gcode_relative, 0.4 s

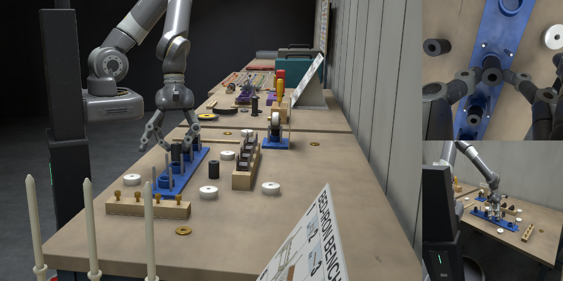R 179 -371 96, -6 -20 -98, -95 31 0, 24, tips 0 -25 175, 30 95 176, 0 22 177, -30 98 175. Base. Camera -207 -1558 443, 37 89 -26, 92 -39 -1

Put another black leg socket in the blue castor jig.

G91 G1 X0.8 Y0.6 Z-4.8 A0.2 B0.4 C-0.1 S9.9
